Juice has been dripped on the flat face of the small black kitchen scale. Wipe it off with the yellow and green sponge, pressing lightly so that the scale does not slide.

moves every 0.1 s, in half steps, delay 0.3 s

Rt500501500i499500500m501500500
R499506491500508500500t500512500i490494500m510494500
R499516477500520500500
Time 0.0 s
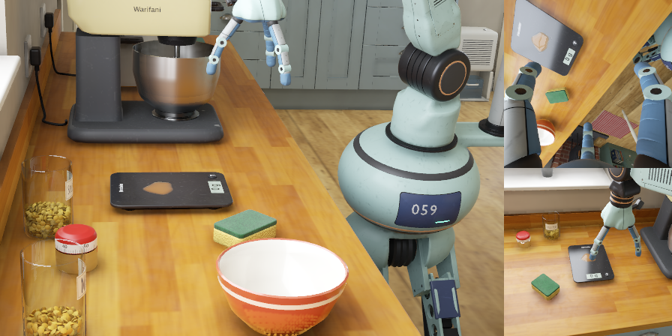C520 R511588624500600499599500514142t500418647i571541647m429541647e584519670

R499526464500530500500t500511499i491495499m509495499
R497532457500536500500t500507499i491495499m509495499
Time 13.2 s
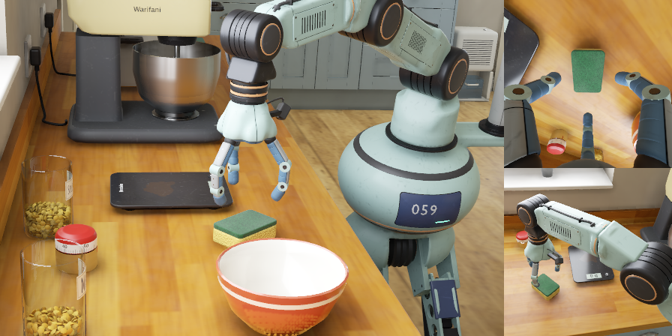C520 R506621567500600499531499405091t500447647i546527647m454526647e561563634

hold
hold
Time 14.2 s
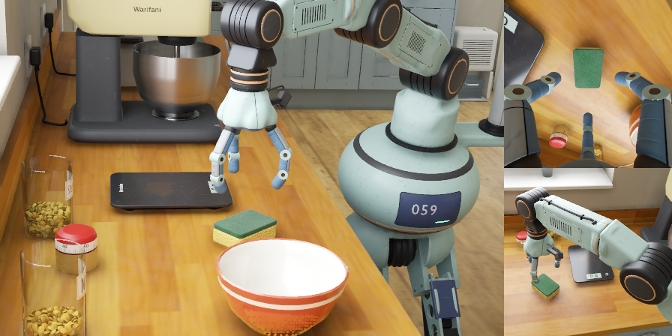C520 R506619567500600499531499405091t500447647i546527647m454526647e561564634

hold
hold
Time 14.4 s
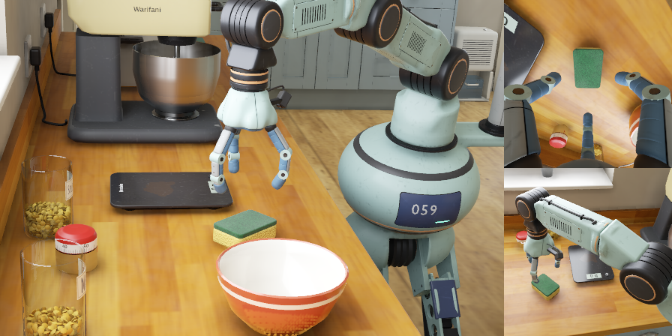C520 R506619567500600499531499405091t500447647i546527647m454526647e561564634

hold
hold
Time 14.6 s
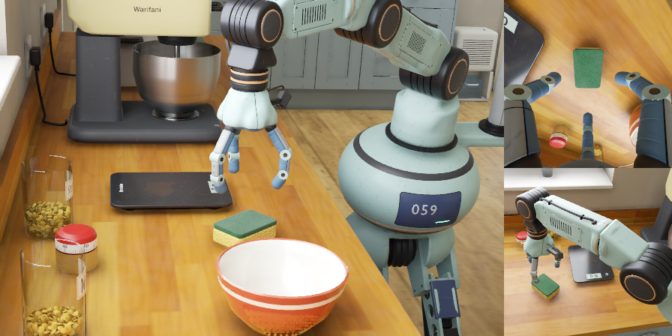C520 R506619567500600499531499405091t500447647i546527647m454526647e561564634

hold
hold
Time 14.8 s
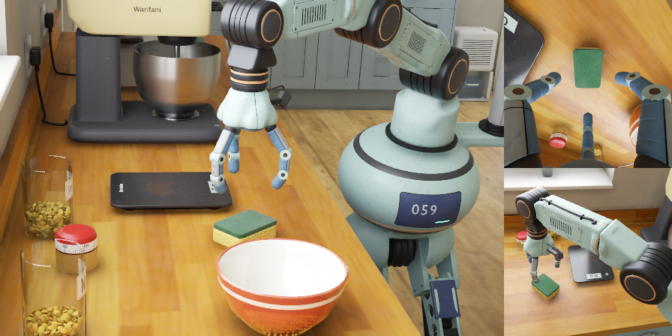C520 R506619567500600499531499405091t500447647i546527647m454526647e561564634

done
